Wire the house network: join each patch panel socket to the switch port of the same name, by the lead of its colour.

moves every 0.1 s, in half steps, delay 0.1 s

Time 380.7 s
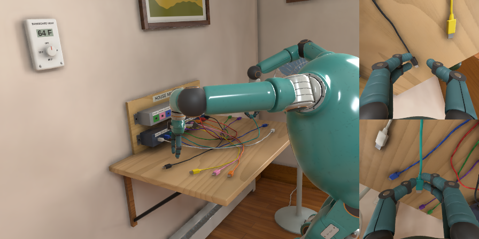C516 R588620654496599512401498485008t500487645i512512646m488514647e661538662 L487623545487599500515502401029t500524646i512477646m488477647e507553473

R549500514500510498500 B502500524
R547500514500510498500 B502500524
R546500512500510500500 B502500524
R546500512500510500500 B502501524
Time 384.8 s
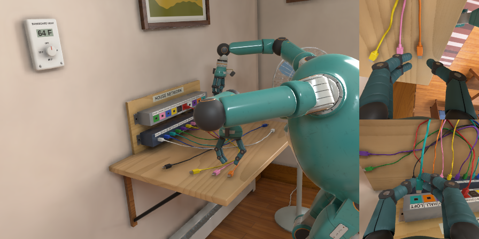C516 R542590671483598494452486414008t500487645i512512646m488514647e625534665 L540625523492599490588502453029t500524646i512477646m488477647e517560460

R465536525
R469518521 L500500500
R480506513
hold
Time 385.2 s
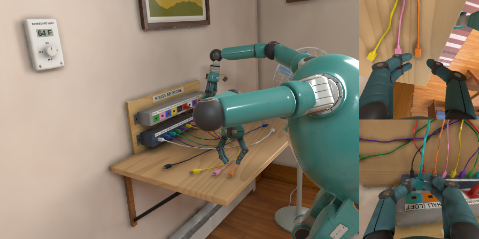C516 R534597676482598493453486413008t500487645i512512646m488514647e618537664 L540624523492599490589502454029t500524646i512477646m488477647e517560460

R500500502
hold
hold
hold
R504500510502500500500
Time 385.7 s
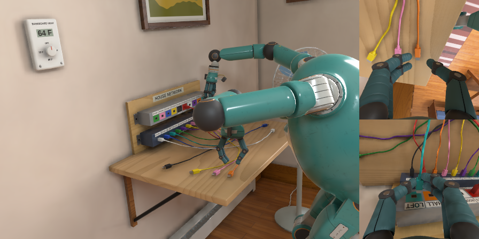C516 R534597676482598494453486413008t500487645i512512646m488514647e618537664 L540625523492599490588502453029t500524646i512477646m488477647e517560460

R507498520504500498500
R505498516
hold
hold
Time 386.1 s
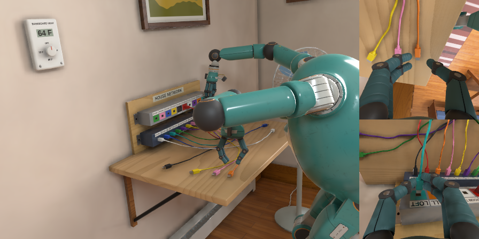C516 R535597679483598495453488413008t500487645i512512646m488514647e618537664 L540625523492599490589502453029t500524646i512477646m488477647e517560460

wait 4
R496500502498502500500
R492500504496504500500
R490502506498504500500
R488500508
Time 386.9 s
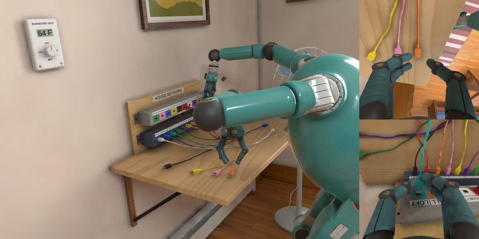C516 R534597679483598494451486414008t500487645i512512646m488514647e616538664 L540625523492599490589502453029t500524646i512477646m488477647e517560460

R488500508
R488500508
hold
R494500504500500502500
